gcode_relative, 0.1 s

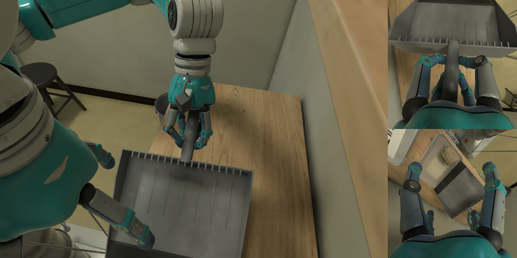R 413 -71 334, 0 0 -100, 0 100 0, 126, tips 0 -73 123, 72 0 123, 0 72 123, -72 0 123. L 479 153 214, 6 -36 -93, -66 -71 23, 10, tips 0 20 122, 21 0 122, 0 -4 120, -5 0 121. Camera 539 -137 575, -12 66 -75, 98 21 3

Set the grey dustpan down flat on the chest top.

T2 G91 G1 X-0.2 Y2.7 Z1.1 A-1.5 B-0.1 C0.0 S0.0
